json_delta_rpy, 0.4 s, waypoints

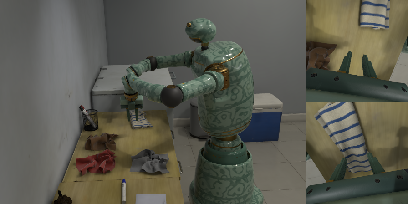R 521 -70 827, 0 -1 -100, 100 -1 0, 55. L 533 171 851, -1 -18 -98, -100 1 1, 29. Base. Camera 491 1752 1482, -4 -94 -33, -100 5 -3

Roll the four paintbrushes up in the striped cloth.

{"right": {"position": {"x": -33.9, "y": -34.2, "z": 1.9}, "grip": 0.41}, "left": {"position": {"x": -53.3, "y": -72.5, "z": -17.9}, "rotation": {"roll": 6.5, "pitch": -0.1, "yaw": 0.1}}}
